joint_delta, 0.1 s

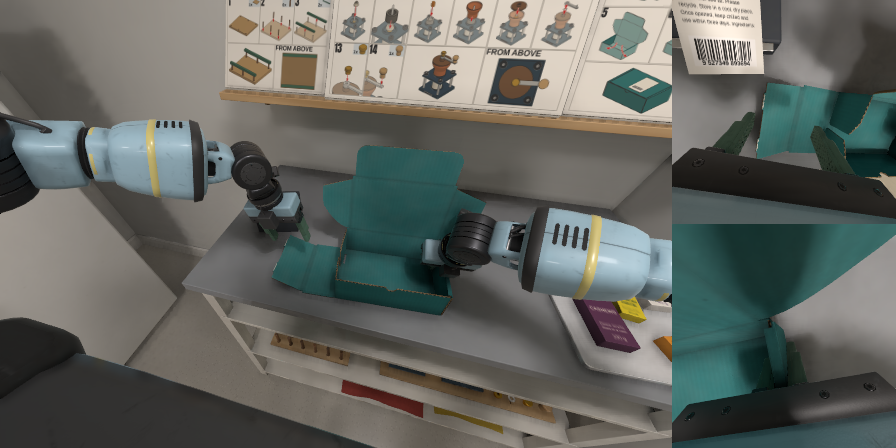R joints 111 30 -110 95 62 -61 73, 585 -139 24, 42 2 -91, 6 -100 1, 9. L joints 128 45 -119 99 100 -58 50, 536 227 91, 13 -19 -97, 2 -98 20, 78. Torso joints 448. Base. Head 14 44. Camera 169 19 516, 70 17 -69, 24 -97 0

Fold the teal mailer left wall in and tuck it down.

R496500497501485503512498 L485568490531400587491492 B500500500 E499500
